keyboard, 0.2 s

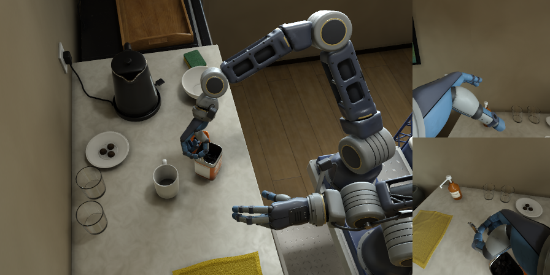R -15 947 551, 32 67 -67, -93 37 -8, 0, tips 14 31 90, 16 42 91, 5 38 52, -8 36 47. L 101 762 334, -72 55 43, 68 42 60, 81, tips 13 11 103, 20 -89 104, 5 -89 105, -8 -34 56. Camera 1178, 0 84 55, 100 -1 0

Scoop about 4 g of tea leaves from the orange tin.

R> a9 r3 w18 k5 e4 l4
